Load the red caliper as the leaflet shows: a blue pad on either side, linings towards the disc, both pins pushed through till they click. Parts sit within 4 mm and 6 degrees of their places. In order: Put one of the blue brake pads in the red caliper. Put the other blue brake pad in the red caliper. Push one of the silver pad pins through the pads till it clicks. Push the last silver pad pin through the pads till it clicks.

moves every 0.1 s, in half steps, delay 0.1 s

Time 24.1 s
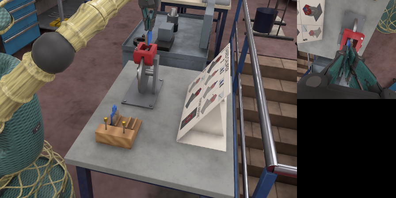C535 R506600526504599516403500525005e437588427

R500514502
hold
hold
hold
R500498498
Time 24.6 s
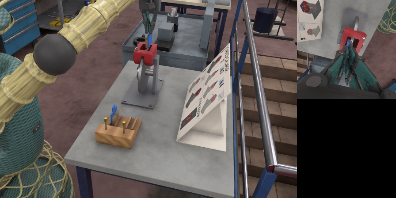C535 R507604528504599517403500524005e438589427

R499500496
R499504494
R500506492
R499508496
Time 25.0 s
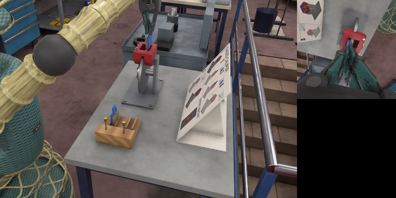C535 R507605527504599517403500524005e438589426

R500510500
R500510500
R500506498
R499502496498500502500
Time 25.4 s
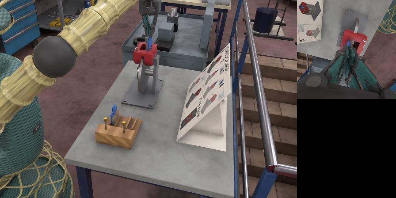C535 R507607526504599516403500524005e438589424

R500502500493500503500
R501504504489500504500
R503504507487500503500
R505502507485500503500
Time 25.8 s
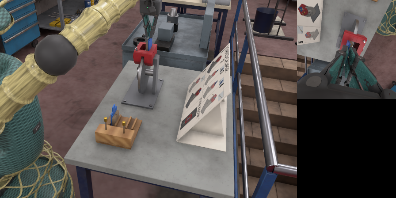C535 R507608527502599511403499524005e439589427

R505502507487500503500
R505504507489500502500
R507504506492500500500
R507502506494500501500
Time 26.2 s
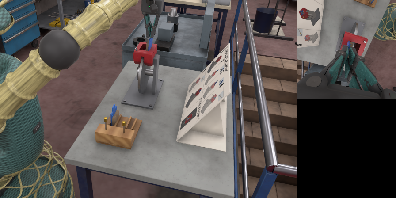C535 R508609528500600502403499524005e439590436

R505506505
R502510500
R502510500
R500510500
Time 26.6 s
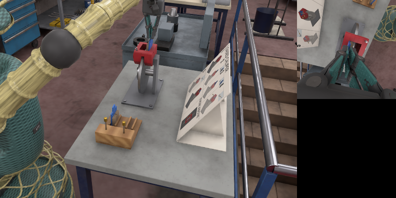C535 R509611529499600500403499524005e439590439

R500512502e506506493
R498510502e506506491
R498510502
R496508501
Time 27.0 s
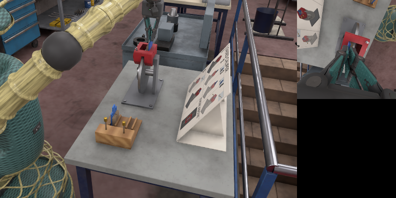C535 R509613529499600500403499524005e440591437

R498510500
R500510500
R500510500
R498510500
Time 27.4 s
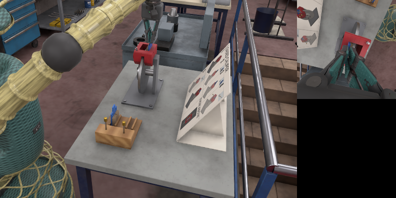C535 R508616529499600500403499524005e440591436

R498508500
R500508500
R500508500
R500510500
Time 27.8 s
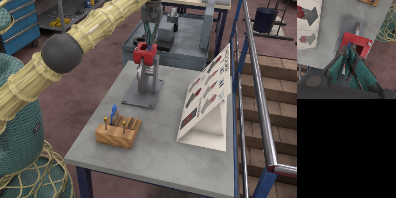C535 R508618529499600500403499524005e441592435

R500508500
R498508500
R498510500
R500508500
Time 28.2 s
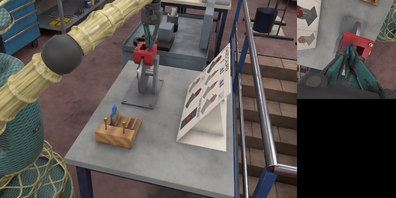C535 R508621529499600500403499524005e441592434

R500506500
R500506500
R500506500
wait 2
R500498500
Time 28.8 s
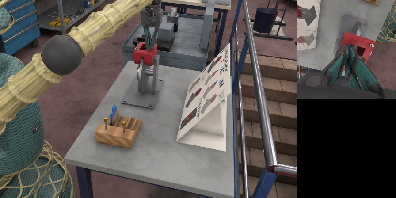C535 R508622529499600500403499524005e441592433

hold
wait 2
R500500500500500500518
hold
hold
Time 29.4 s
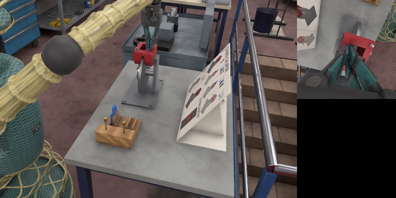C535 R508622529499600500403499524014e441592433

hold
R500496500
R498484500
R497470497498500500511
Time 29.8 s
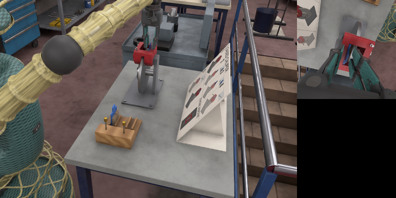C535 R508621529499600500403499524024e441592433

R492456488
R484454472
R472474442e486484437
R461498419e484488400
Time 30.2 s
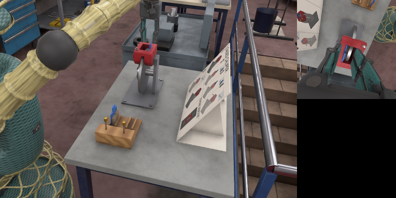C535 R506613524500600500403500524035e438589433

R454516405e475492384
R448524404e472496383
R448534406e469502384
R449546410500502502500e470508388
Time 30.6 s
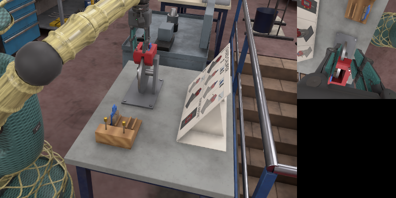C535 R495617504500600500403500524035e433587408

R447556416e471516395
R449562420e471520401
R450568425e470524407
R451572429e471528411
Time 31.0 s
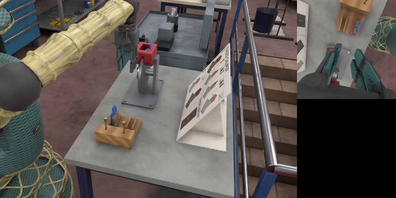C535 R484630485500600500403500525035e426589385

R452576433e472532416
R458576441e476532427
R471574458e487528448
R485564478e497522469
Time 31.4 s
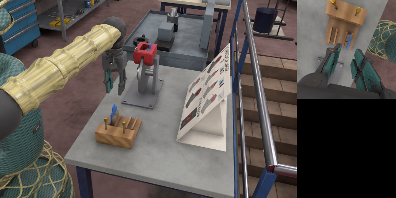C535 R474646471500600500403500525035e420596366

R494548490e504516484
R497530497500500500500e506512493
R498512500
hold
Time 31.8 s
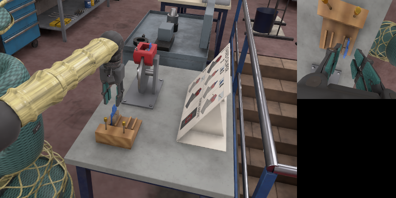C535 R473656469500600500403500525035e420600361

hold
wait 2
R502508502500500500488
R502520502
R502530502500498500500
